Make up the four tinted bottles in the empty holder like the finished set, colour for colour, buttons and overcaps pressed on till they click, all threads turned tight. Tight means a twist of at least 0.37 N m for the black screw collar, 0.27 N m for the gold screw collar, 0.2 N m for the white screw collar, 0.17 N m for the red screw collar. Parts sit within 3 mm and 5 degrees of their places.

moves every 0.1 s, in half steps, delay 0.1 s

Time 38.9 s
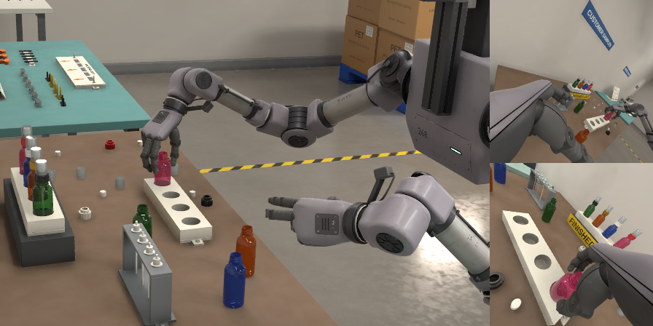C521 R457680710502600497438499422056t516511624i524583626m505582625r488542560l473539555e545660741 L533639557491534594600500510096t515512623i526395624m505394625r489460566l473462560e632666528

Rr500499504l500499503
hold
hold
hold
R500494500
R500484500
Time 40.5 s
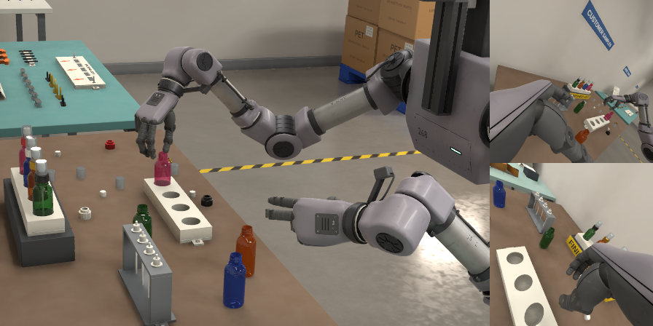C521 R456661682501600498441499419037t515520625i523573626m505572625r489540566l473538559e533660717 L533639557491534594600500510096t515512623i526395624m505394625r489460566l473462560e632666528

R496498390500494500500t500507499i500496499m500497499r500500499
R497500388501494501500t500502500i500499500m500499500r500499500
R497500388501494501500t500503500i500498500m500498500
R497500391t500507498i500496499m500496499r500500499l500500499
R496498393501496501500t500499500i500501500m500499500r500500501l500500501
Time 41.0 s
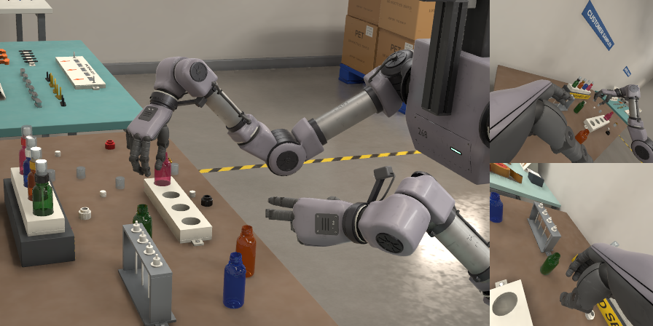C521 R456661652501600498445500416029t515525624i522569625m505569625r489540566l473538559e531660687 L533639557491534594600500510096t515512623i526395624m505394625r489460566l473462560e632666529

R497500394500494503500t500498500i500502500m500501500r500500501
R497500391500494503500t500496501m500502501r500500501
R497500388501496501500
R494500391501496501500
R495502397499494501500
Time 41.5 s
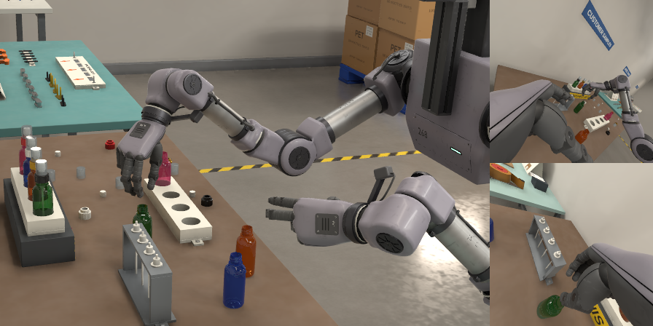C521 R455661622501600500449500414030t515524624i523570625m505569625r489540566l473538560e533651664 L533639557491534594600500510096t515512623i526395624m505394625r489460566l473462560e632666529

R497506410499496501500
R499512425500498503500
R499512445500498503500
R499510469
R498506487
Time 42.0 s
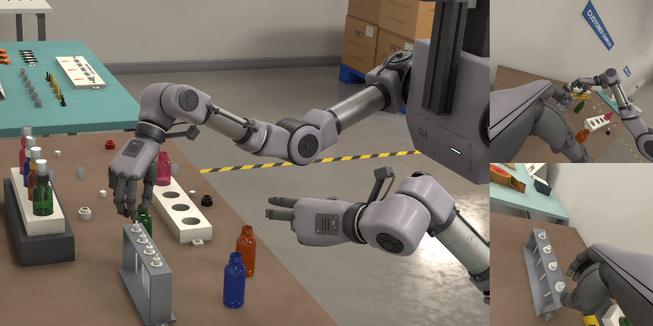C521 R454663602500600500452500412030t515524624i523570625m505569625r489540566l473538560e535641652 L533639557491534594600500510096t515512623i526395624m505394625r489460566l473462560e632666529

R498504496
hold
hold
hold
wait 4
R500508500
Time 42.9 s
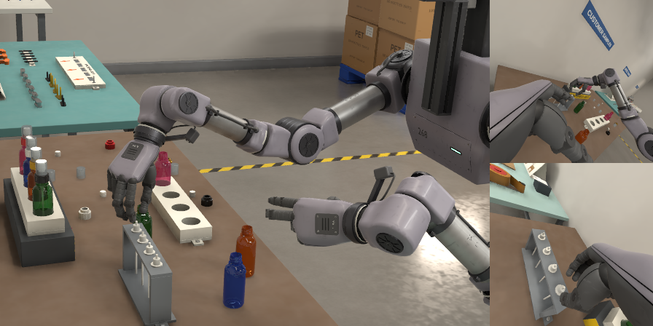C521 R454664600499600500452499412030t515524624i523570625m505569625r489540566l473538560e535640651 L533639557491534594600500510096t515512623i526395624m505394625r489460566l473462560e632666528

R500516500
R500526500
R500530500500500497500t500502500i500499500m500498500
R500524500t500505500i500496500m500495500
R500512500t500505500m500495500
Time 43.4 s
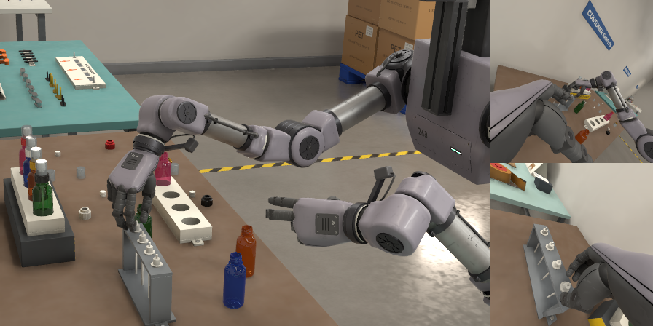C521 R454670601501600500452500412028t515525624i522569625m505568625r489540566l473538560e535642652 L533639557491534594600500510096t515512623i526395624m505394625r489460566l473462560e632666528

R500504500t500504500i500496500m500494500
Rt500504500i500496500m500494500
Rt500504500i500496500m500494500
Rt500504500i500496500m500494500
Rt500504500i500496500m500494500
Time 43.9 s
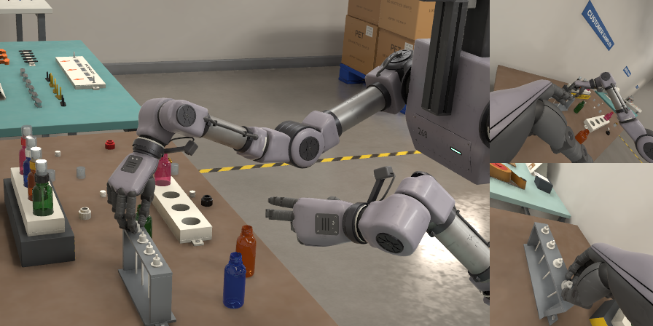C521 R454671601501600500452500412013t515532624i522563625m505559626r489540566l473538560e535642652 L533639557491534594600500510096t515512623i526395624m505394625r489460566l473462560e632666528

Rt500504500i500495500m500497500
Rt500499500i500495500m500499499
Ri500495500
R501492499
R501478499t500508498i500498499m500495498r500500499l500500499
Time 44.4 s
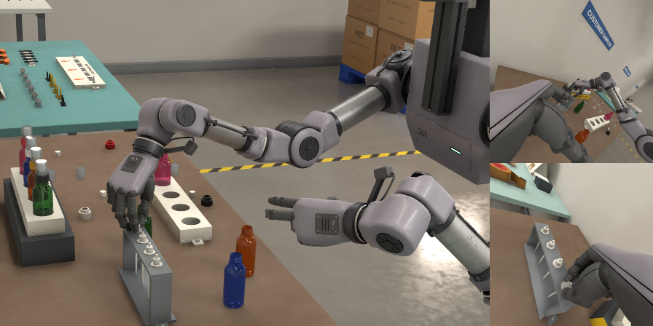C521 R454671600501600500452500412010t515532625i521557626m505557626r489540566l473538560e535642652 L533639557491534594600500510096t515512623i526395624m505394625r489460566l473462560e632666528

R500454500t501514496i500496498m500492497r500500497l500500497
R499432501t501515496i500496498
R499416501t501512497i500495498m500491496r500500497l500500497
R500410500i499492497m500496498r500500497l500500498
R500414500r500500497l500500498
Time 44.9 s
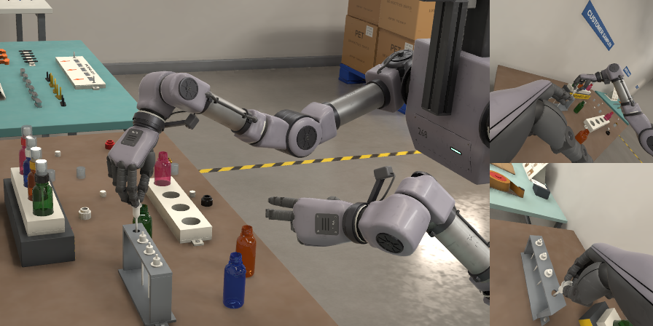C521 R454654601500600500452500412004t515536624i521558625m505554625r489540563l473538556e533636651 L533639557491534594600500510096t515512623i526395624m505394625r489460566l473462560e632666528

R500426500r500500497l500500498
R500450500
R500472500r500501497l500501498
R500490500
hold
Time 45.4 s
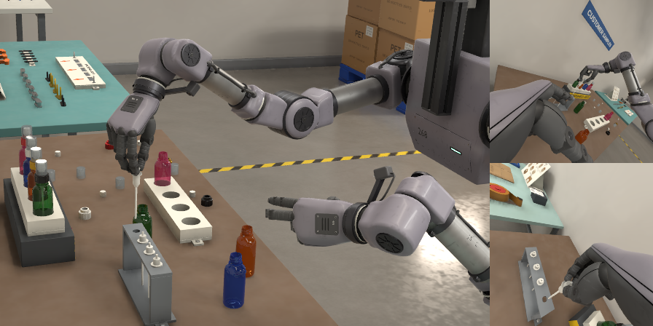C521 R454640600501600500452500412004t515536624i521557625m505554625r488541558l473539553e531625650 L533639557491534594600500510096t515512623i526395624m505394625r489460566l473462560e632666528

Rr500501499l500501498
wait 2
Rt502511496r500501499l500501499 B499496501
B495488503
B491479505
B488471507
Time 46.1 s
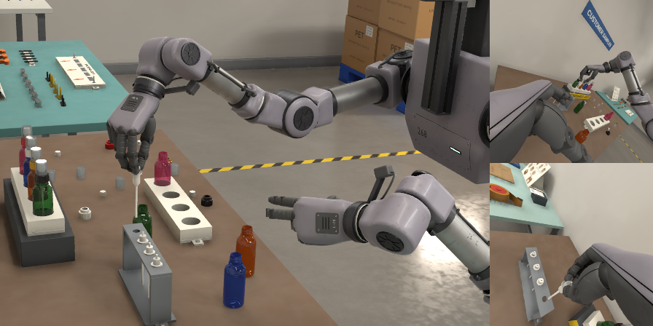C521 R454640601501600499452500412004t515536624i521557625m505554625r488542556l472540551e531625652 L533639558491534593599500510096t515512623i526395624m505394625r489460566l473462560e632666531

B486464509
B483457510
B480451512
B477446513
B476443514
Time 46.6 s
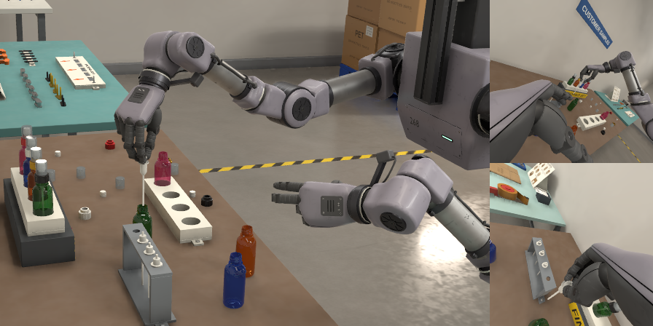C521 R456640618501600500455500410004t515536624i521557625m505554625r488543556l472540551e531625671 L537639578487534593599500514096t515512623i526395624m505394625r489460566l473462560e636666553

R500500500 B476439515
Rm500497499 B475436516
B474435516
B475437515
B476439514
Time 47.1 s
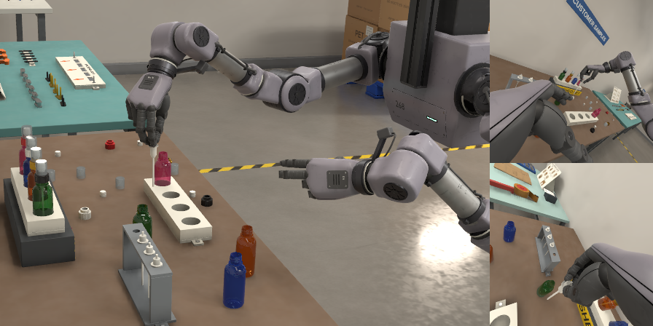C521 R458640645501600500461500408004t515536624i521557625m505554625r488543556l472540551e530625702 L541639609482534592598500519096t515512623i526395624m505394625r489460566l473462560e642666590

B476440515
B477444514
B478448513
B481455511
B485461509
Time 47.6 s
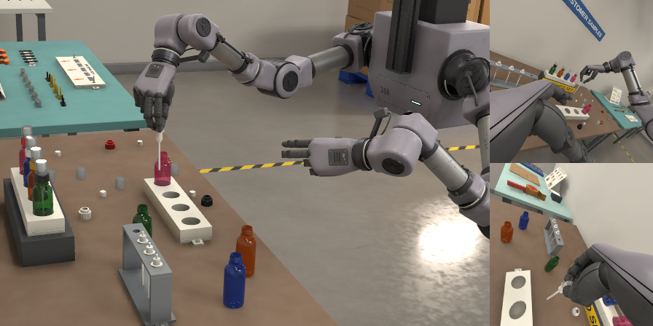C521 R458640670501600500466500406004t515536624i521557625m505554625r488543556l472540551e527625731 L543639639477534591597500525096t515512623i526395624m505394625r489460566l473462560e645666625

B487468508
B490476506
B493483504
B497492502
hold
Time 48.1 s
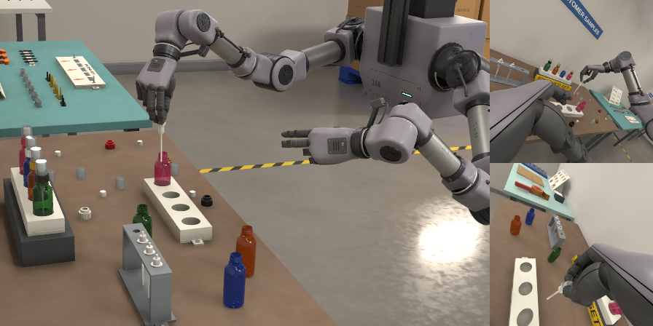C521 R458640683501600500468500405004t515536624i521557625m505554625r488543556l472540551e525625745 L544639654475534591596500527096t515512623i526395624m505394625r489460566l473462560e645666643

hold
hold
hold
hold
hold
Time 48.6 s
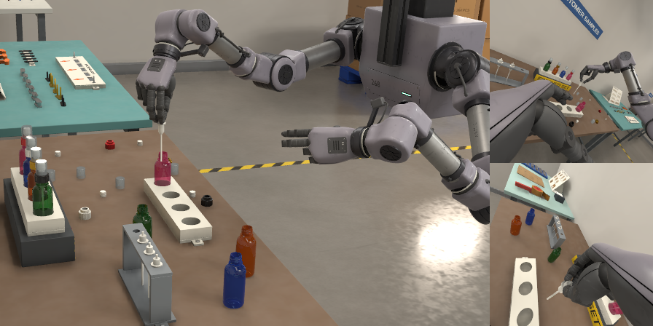C521 R458640683501600500468500405004t515536624i521557625m505554625r488543556l472540551e525625745 L543639654474534590596500527096t515512623i526395624m505394625r489460566l473462560e645666643

R500500503
R499500516500506500500
R498500534499512499500
R498500561499522499500
R497502582497530497500
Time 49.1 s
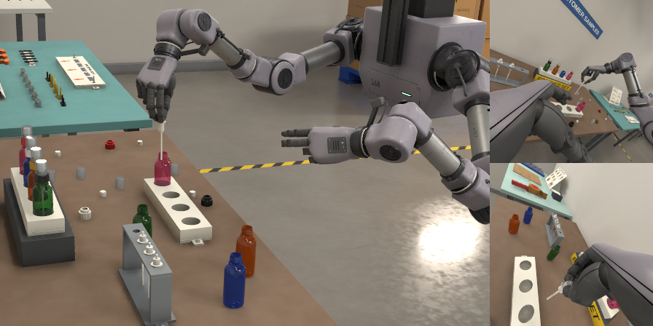C521 R458640686501600499464500407004t515536624i521557625m505554625r488543556l472540551e525629746 L543639654474534590596500527096t515512623i526395624m505394625r489460566l473462560e645666644

R498506591497532497500t502512496i499491496
R496506586500530497500t502514496i499490496m500496498
R497506565500522497500t502515495i499489496m500495498
R499504540499514499500
R499502521500508500500t502512495i499490496m500496498
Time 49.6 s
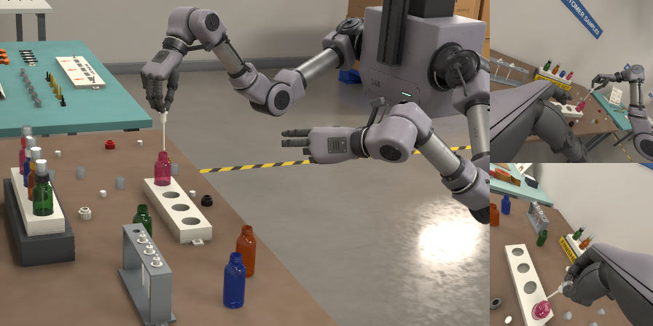C521 R457641708502600496441498419004t515537624i521557625m505554625r488543556l472540551e525645754 L543639654474534590596500527096t515512623i526395624m505394625r489460566l473462560e645666644

R500502508t502510497i499491497m500497499
R499500501501500499500
Ri499492497m500498499
hold
hold
